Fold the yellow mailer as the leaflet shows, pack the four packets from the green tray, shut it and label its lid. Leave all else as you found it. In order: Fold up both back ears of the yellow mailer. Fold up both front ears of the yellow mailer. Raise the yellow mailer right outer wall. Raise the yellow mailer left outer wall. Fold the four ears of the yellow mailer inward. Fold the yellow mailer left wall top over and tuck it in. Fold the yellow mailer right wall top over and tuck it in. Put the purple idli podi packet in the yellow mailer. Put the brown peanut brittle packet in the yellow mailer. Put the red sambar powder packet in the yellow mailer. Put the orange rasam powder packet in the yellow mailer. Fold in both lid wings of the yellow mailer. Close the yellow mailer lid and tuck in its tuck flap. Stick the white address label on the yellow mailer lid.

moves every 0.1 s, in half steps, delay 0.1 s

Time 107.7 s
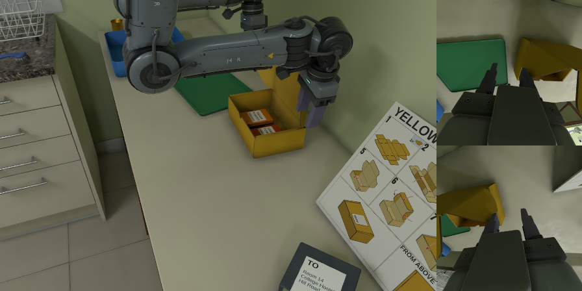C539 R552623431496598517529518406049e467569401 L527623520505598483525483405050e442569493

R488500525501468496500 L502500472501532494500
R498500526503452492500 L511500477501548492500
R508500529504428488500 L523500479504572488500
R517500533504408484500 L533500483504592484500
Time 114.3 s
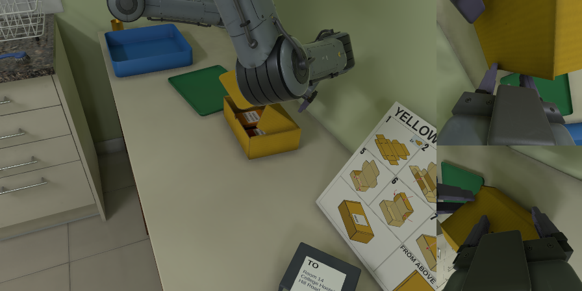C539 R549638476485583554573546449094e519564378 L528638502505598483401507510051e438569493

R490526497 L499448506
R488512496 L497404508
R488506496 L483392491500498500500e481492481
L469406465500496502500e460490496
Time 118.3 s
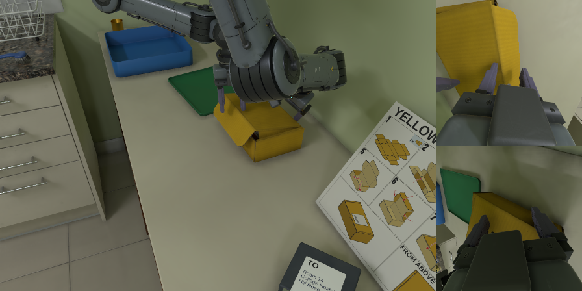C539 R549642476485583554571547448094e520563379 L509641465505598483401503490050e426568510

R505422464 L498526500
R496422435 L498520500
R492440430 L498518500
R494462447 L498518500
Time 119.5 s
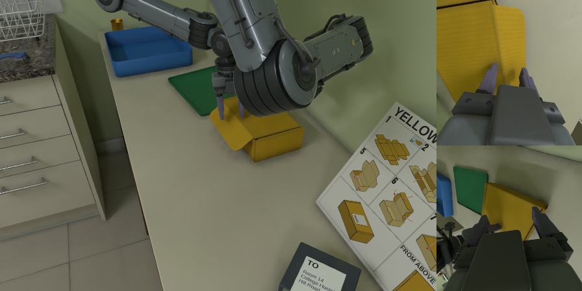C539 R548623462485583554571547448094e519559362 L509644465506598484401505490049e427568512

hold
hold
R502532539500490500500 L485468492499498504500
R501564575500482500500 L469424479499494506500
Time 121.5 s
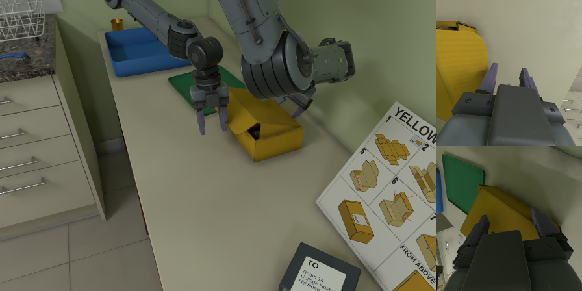C539 R546641475478583552577547457094e522562379 L496645447507598484403503477050e431569519

L506490501
L506478503
L507472505
L509470505
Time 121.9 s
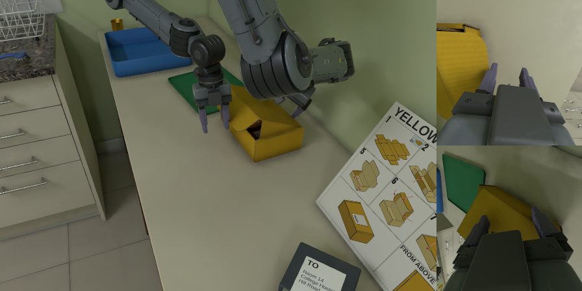C539 R546641475478583552577547457094e522562379 L497642448507598484403504477050e430569519

L512470504
L512474504
L512494504
L513518506
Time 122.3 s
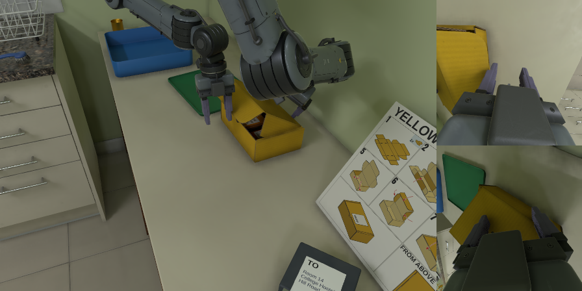C539 R546641475478583552577547457094e522562379 L500636449507598484403504477050e430569519

L519530509
L525530510
L529520512
L530510513500500500500
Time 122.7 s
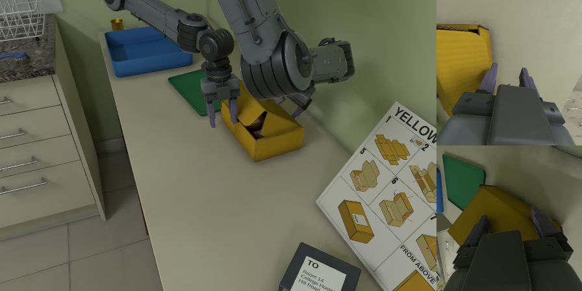C539 R546641475478583552577547457094e522562379 L504642451507598484403503477050e431569515

L530504515
L530500513
L525498512
L515496506
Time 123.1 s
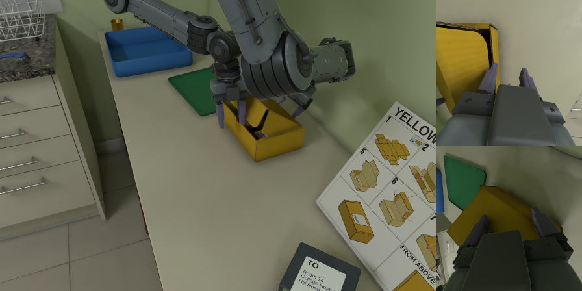C539 R546641475478583552577547457094e522562379 L510643453507598484403503477050e433570512

L508498503
hold
hold
hold
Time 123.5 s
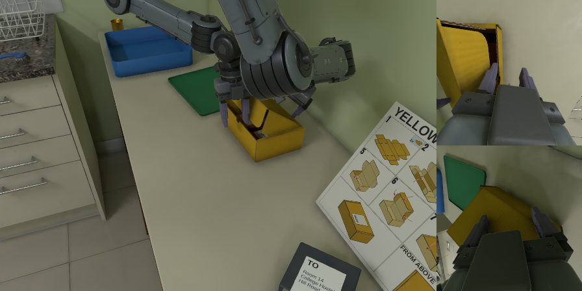C539 R546641475478582552577547457094e522562379 L511642454507598484403503477050e434570512

R500512498 L502498500
R502520500
R498524498498496500500 L498498498
R494524497 L492498497
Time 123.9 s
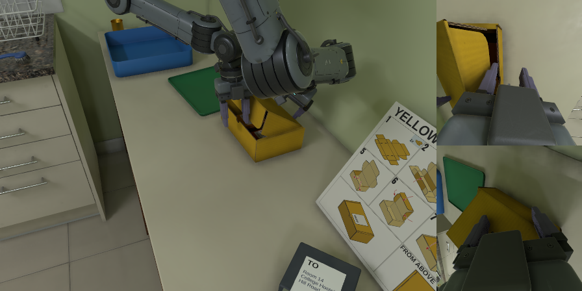C539 R547643476478582553577548457094e523562381 L511642454507598484403503477050e434570512

R495522495 L490498497e492498499
R497520495 L490498497
R499520496 L492498497
R498520498 L494498499
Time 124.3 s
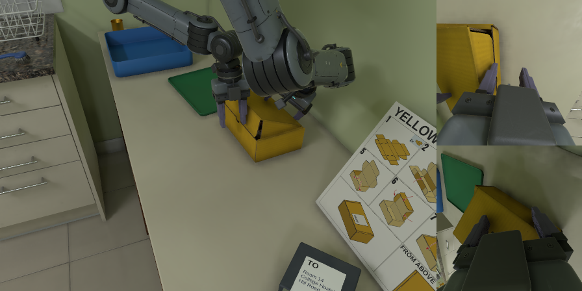C539 R547645476476582552577549458094e523562382 L509642453507598484403503477050e432569512

R498516498 L494498497
hold
L498500500
hold
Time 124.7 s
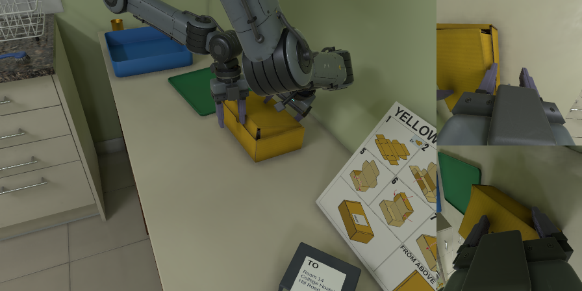C539 R546647476477582552577548458094e523562383 L508642452507598484403503477050e432569512

hold
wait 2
R502506500 L483480518
L471458534
L481448532
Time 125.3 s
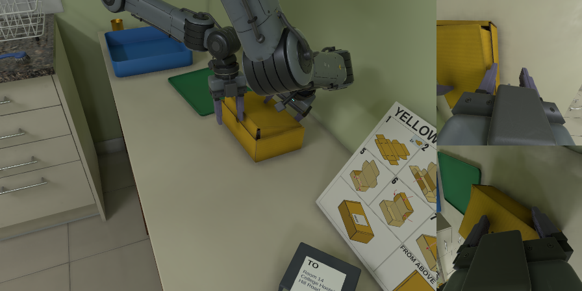C539 R547647476477582552577548458094e523562383 L505638456507598484403503477050e427568515

L506448515
L529470512
L540496516
L530524513
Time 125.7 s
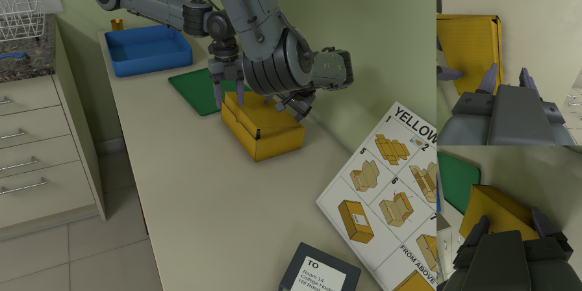C539 R547647476477582552577548458094e523562383 L510631460507598484403503477050e427568512

R502502500 L512542504
R508490503 L498546500
R513474506 L494540497
R515448506 L494536499
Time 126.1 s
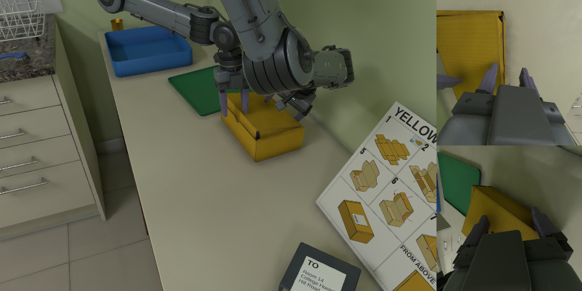C539 R548644476477583551577547458094e524562383 L511640460507598484403503477050e429569512

R510430498 L496532499
R509420467 L498524500
R506420434 L498518500
R502440430500500500500 L498512498
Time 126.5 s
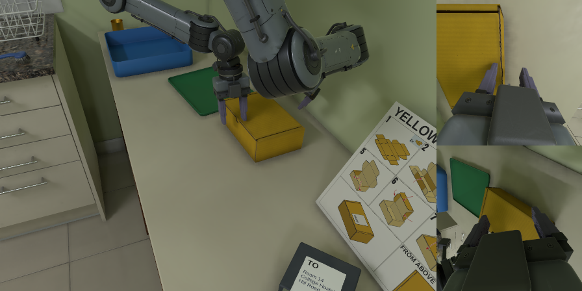C539 R550627469478583551578547458094e525559373 L510645460507598484403504477050e430569512

R498464445 L498508498
R496484471
L498504500
hold
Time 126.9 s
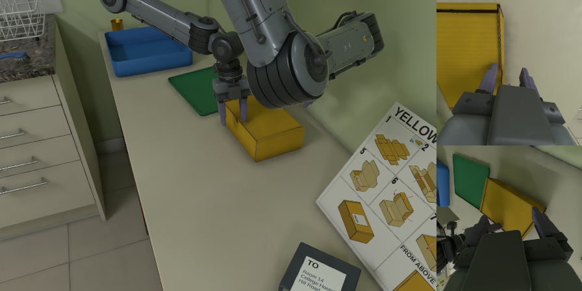C539 R550623462478583551577547458094e524558366 L510646460508598484403504477050e430569513

hold
R501458480501494492460 L500460514500488502486
R501422456503488480460e517460428 L503422533499474504500
R500444417503480464460e494444388 L508436556499458506500
R501484387505472452500e455438368 L507472574501442506500
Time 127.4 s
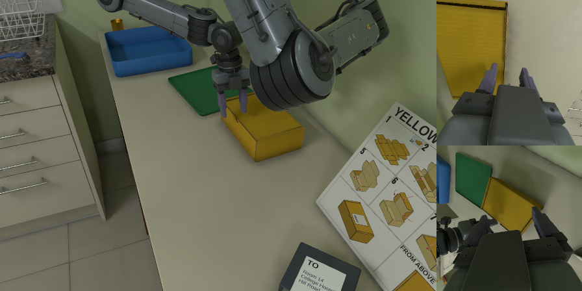C539 R550612456484584551585538463093e525551352 L511636465508599485407502464047e425568512

R496504374508468447460e432424360 L504490583501436508500
R499504372508468445460 L507492586501436508500
R501502373508468445469 L512492585503436507500
R500502375508468445500 L511492587503436507500
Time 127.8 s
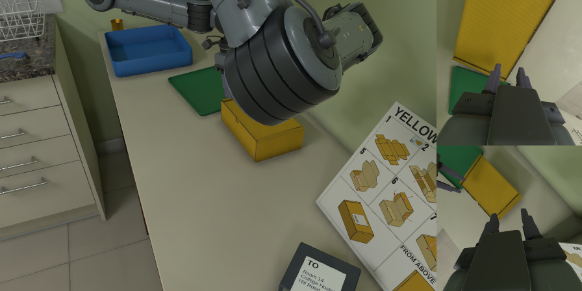C539 R550612428506584554599502487036e510530323 L512633483508599489434497425036e420566508

R500502379508468445500 L509492588503436507500
R500498377508468445500 L507492586503436507500
R502498377507468442500 L509492586503436507500
R502498377507468442500 L509492586501436506500
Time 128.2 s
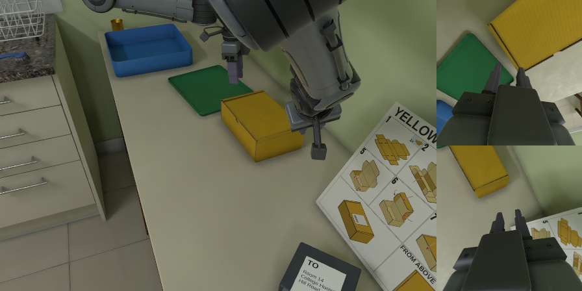C539 R549612401524574563592462510026e510501312 L514631502507600495477497403036e421567505

R500498377508470443500 L507492586501436506500
R498500374509470443500 L507492586503436508500
R494500374508470445500 L507492586503436509500
R494500376508470445500 L508492582503440507500
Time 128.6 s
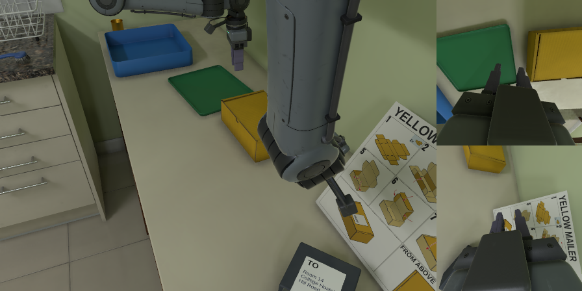C539 R549611374536557574563427526026e511497312 L516629521503600498526498404036e428569506

R494500374508468443500 L505494559501454504500
R491500381508470447500 L502498539501472504500
R491502410506478460500 L501498518502486502500
R494504445504488476500
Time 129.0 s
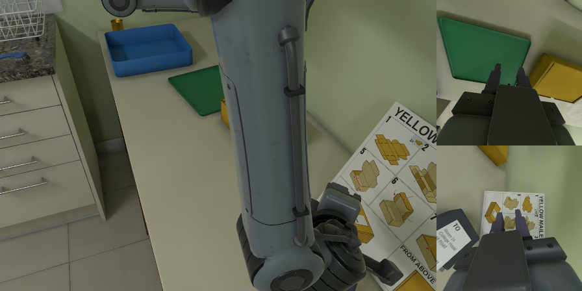C539 R547610347536538585521408532026e498511312 L517628533500600500554500416036e432570509

R498504475502496488500 L500500500
hold
hold
R502502500
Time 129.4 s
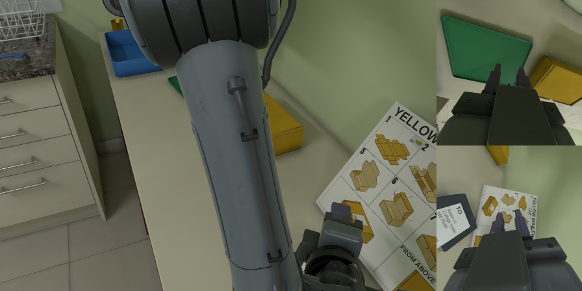C539 R547611343535534587512406532026e496514313 L517628533500600500555500416036e432570509

B500499499
B498491489
B495479472
B492467456
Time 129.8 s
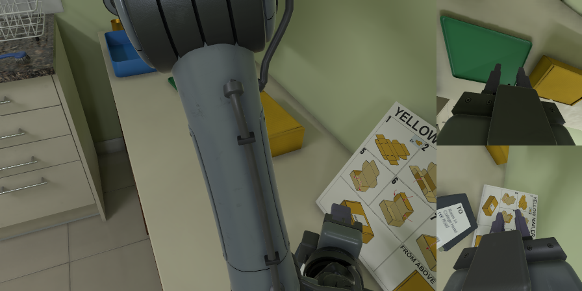C539 R545611339538534586514406531026e491515307 L519628530500600500553500415036e434570506

B490462449
B491466454
B494476468
hold
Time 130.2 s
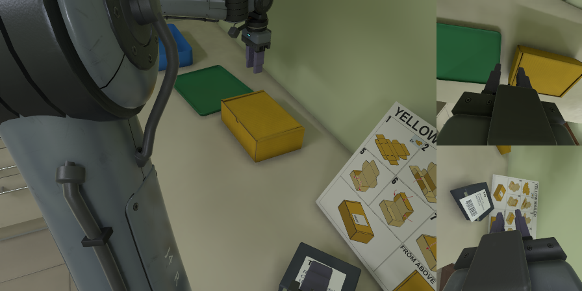C539 R529611311549534580518406529026e472515289 L530629503500600500540500409036e443570494

hold
hold
hold
hold
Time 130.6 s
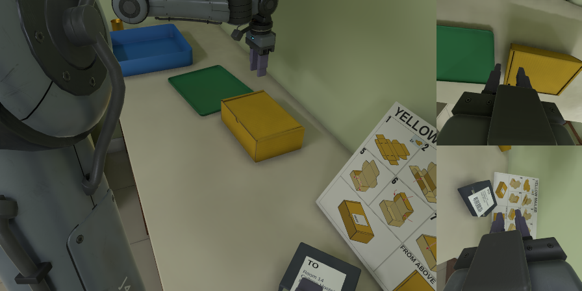C539 R528611310550534580518406529026e472515289 L531628503500600500540500408036e443570494

hold
hold
hold
R500508500
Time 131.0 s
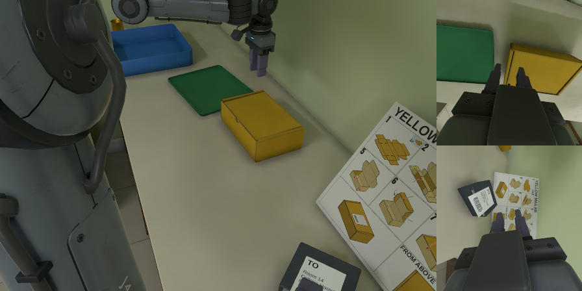C539 R528611310550534580518406529026e472515289 L531628503500600500540500408036e443570494

R500548500
R502592502
R502612508
R504608508
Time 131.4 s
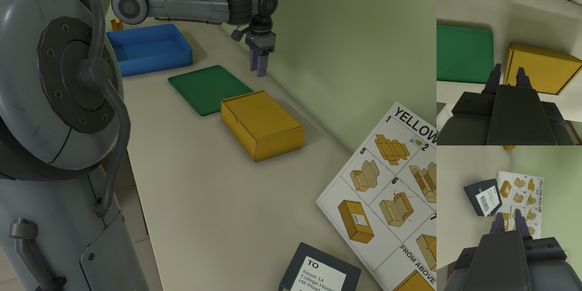C539 R528624310550534580518406528026e472532298 L531628503500600500540500408036e443570494

R504588504
R502562502
R500536500
R500514500
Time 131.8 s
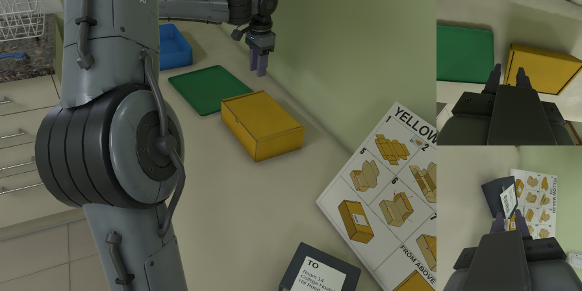C539 R528641311550533580518406528026e479549312 L531628503500600500540500408036e443570494

R500504498
hold
hold
R515514522
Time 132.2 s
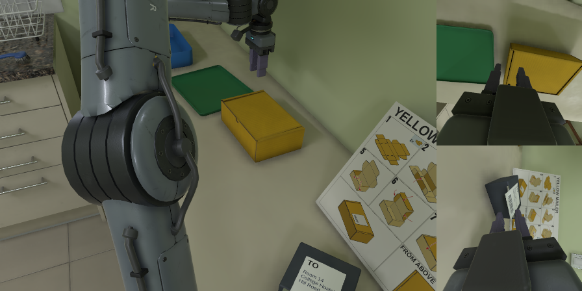C539 R528642311550534580518406529026e479549312 L531628503500600500540500408036e443570494

R527524541
R529520547
R521510535
R515502520
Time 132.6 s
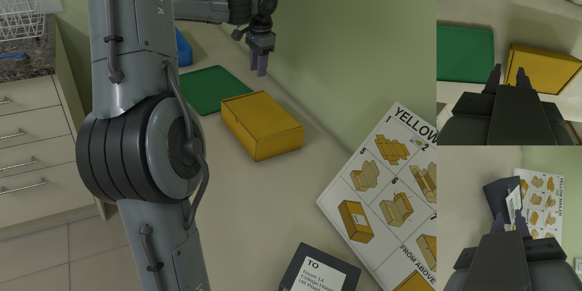C539 R533646319550534580518406529026e481551314 L531628503500600500540500408036e443570494

R508500510
R504500504
hold
R500500500
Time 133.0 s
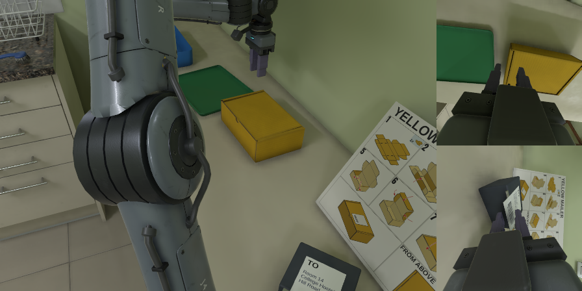C539 R535646321550534580518406529026e481550313 L531628503500600500540500408036e443570494

R500500500500500500474
hold
hold
hold
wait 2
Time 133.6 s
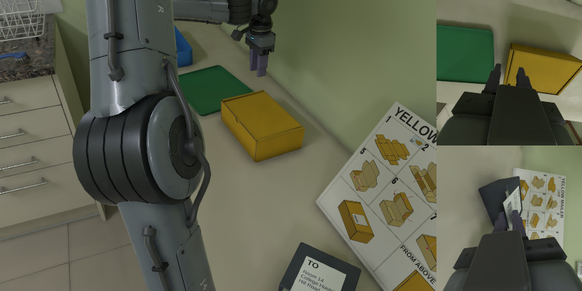C539 R535646321550534580518406529005e481550313 L531628503500600500540500408036e443570494

hold
hold
hold
R496506494
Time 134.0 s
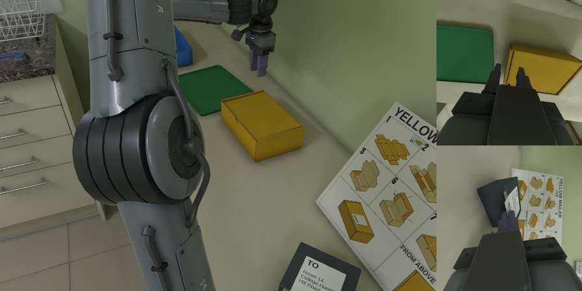C539 R535645321550532580517405528003e481550314 L531628503500600500540500408036e443570494

R490504486
R483500472
R473498459
R467492445
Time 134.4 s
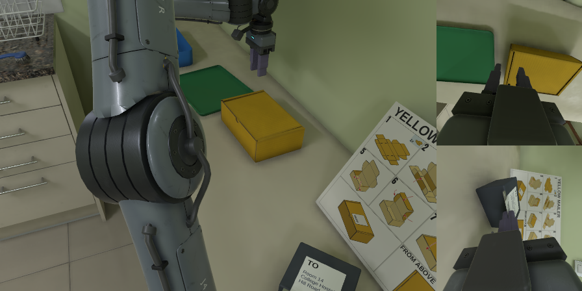C539 R534644320550532581517405527000e481550314 L531628503500600500540500408036e443570494

R467484449
R473472457
R471462453
R473446457
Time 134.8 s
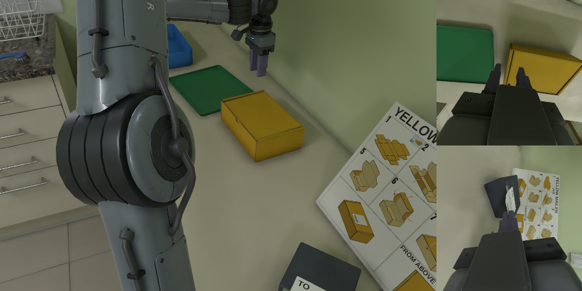C539 R527639309550534580518406529000e477546309 L531628503500600500540500408036e443570494

R479438467
R490458482
R498486496
hold
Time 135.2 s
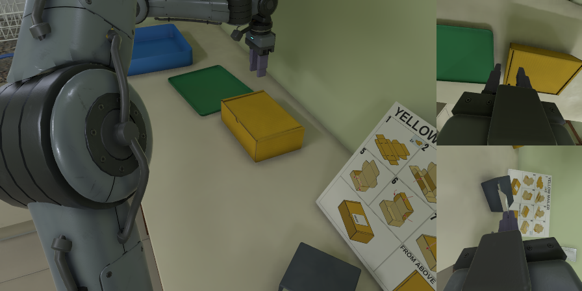C539 R523629302550535580518406529000e471537301 L531628502500600500540500408036e443570494

hold
R498466518500502500500 L500498498
R497434544500506500500 L502496500
R496444578500508500500
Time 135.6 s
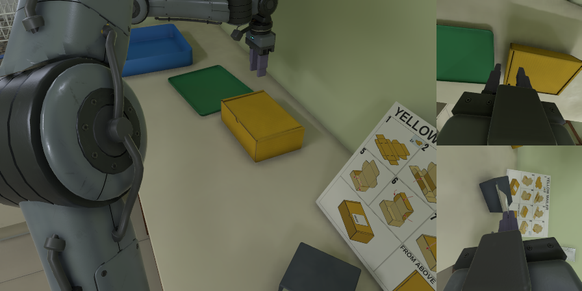C539 R523625306551534579519406529000e468527295 L531628503500600500540500408036e443570494

R501478612502512500500
R501496630502514500500e518466484
R497498628500514500500
R499496624500512500500
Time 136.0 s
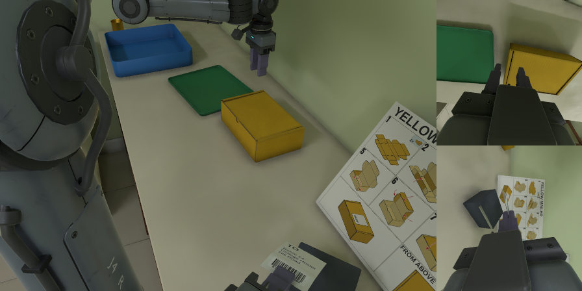C539 R523620330558534574521406527000e471517290 L531628503500600500540500408036e443570494

R499498626500512500500
R501500628500512500500 L500500500
R499498628500512500500
R499498626500512500500
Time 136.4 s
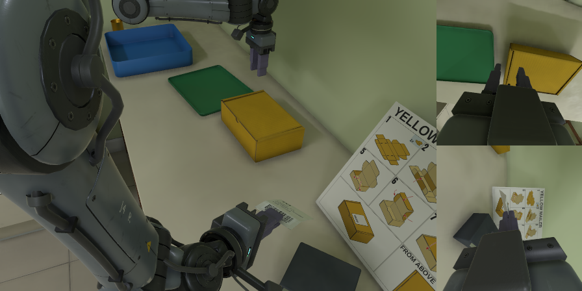C539 R523619358565534568524406525000e468522292 L531628503500600500540500408036e443570494

R501498624500514500500
R501498626500514500500
R499498626500512500500
R499498624500512500500
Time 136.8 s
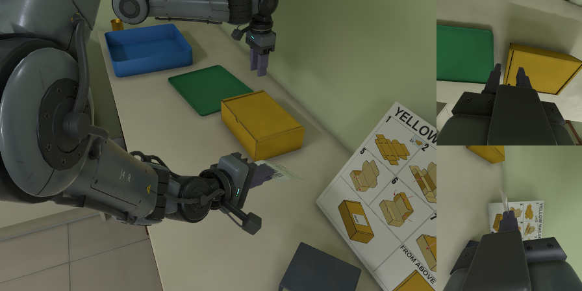C539 R523619386572534561526406522000e461536302 L531628503500600500540500408036e443570494

R501498626500512500500
R501498626500512500500
R501498626500514500500
R499498624500514500500
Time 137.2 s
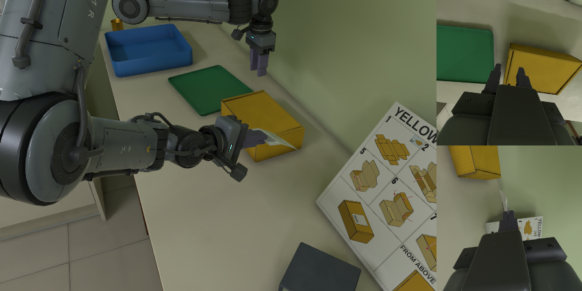C539 R524618414577534553528406520000e453552321 L531628503500600500540500408036e443570494

R499500624500512500500
R501498624500512500500
R499498626500512502500
R499500626500514502500
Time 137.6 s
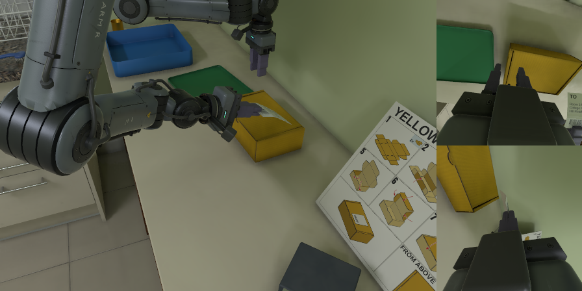C539 R524618441582534546530406517000e447564348 L531628502500600500540500408036e443570494

R503504620500514500500
R512516586500510500500
R521530543500506500500
R518526512500504500500
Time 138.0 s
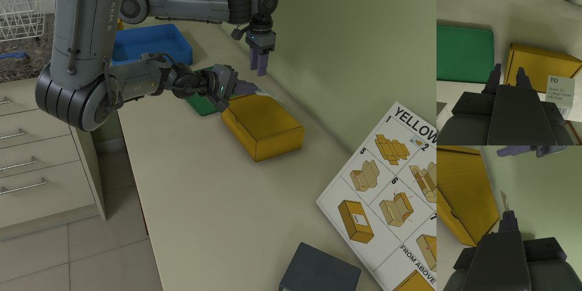C539 R526621464586534538531406514000e447566372 L531628503500600500540500408036e443570494

R508512502
R500504500
hold
hold
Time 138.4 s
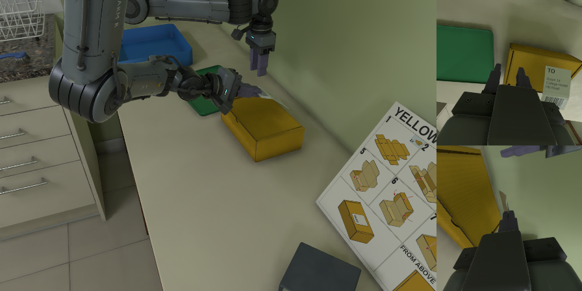C539 R527623464586534537531406513000e448567374 L531628503500600500540500408036e443570494

hold
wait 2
L500500502
hold
hold
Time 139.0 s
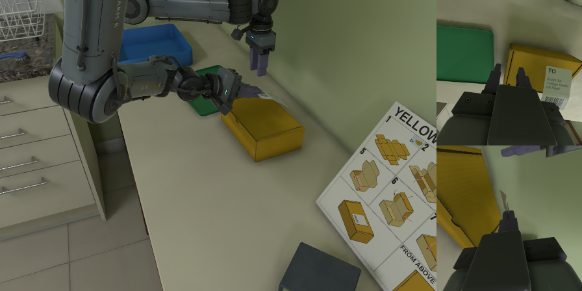C539 R527623464586534537531406513000e448567374 L531628503500600500540500408036e443570494

hold
R496520496 L509506476
R490538492 L517512450
R494538492 L520516439
R498532498 L518516441
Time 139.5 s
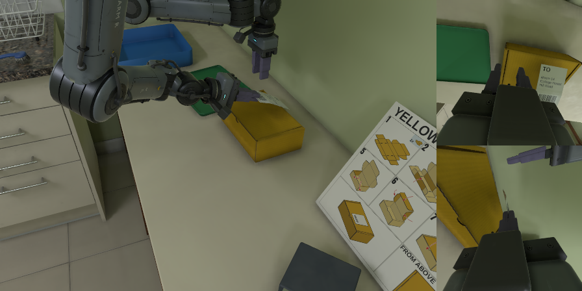C539 R526628463586534537531406514000e449567375 L533630496500600500540500408036e446570495

R494530498 L521514443
R488528496 L520514441
R488530494 L518514439
R490530496 L518516441
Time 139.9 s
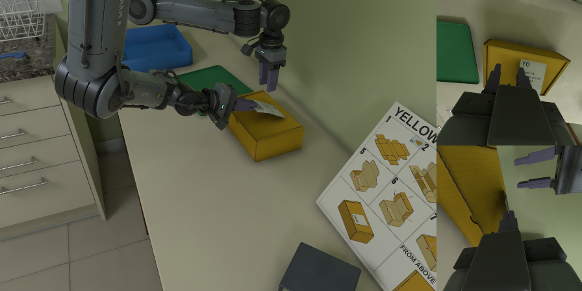C539 R524635463586534537531406513000e449567378 L538633483500600500540500408036e451571495

R494530498 L521516443
R494528498 L519516445
R496518498 L511530466
L504542488
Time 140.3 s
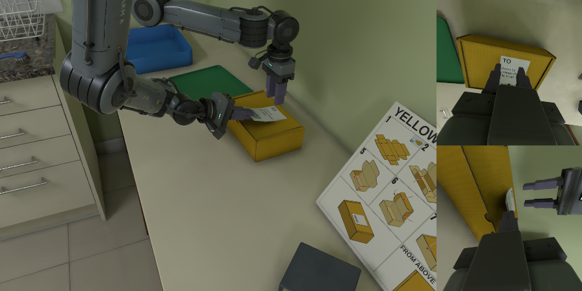C539 R523641462586534537531406513000e450567381 L542637471500600500539500408036e457572491

L498538500
L498528500
L500522500
L500518500
